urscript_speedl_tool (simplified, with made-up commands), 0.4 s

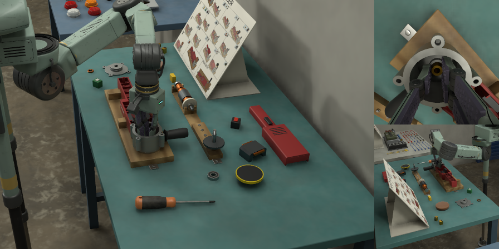R -84 912 1327, 0 100 0, -88 0 47, 15. Base. Camera 974, 2 55 83, 100 -3 0

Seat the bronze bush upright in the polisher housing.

speedl(in_tool([0.000, 0.000, 0.004, 0.00, 0.00, 0.00]), a=5)
rq_move(240)
set_base([0.000, 0.000, 0.000])
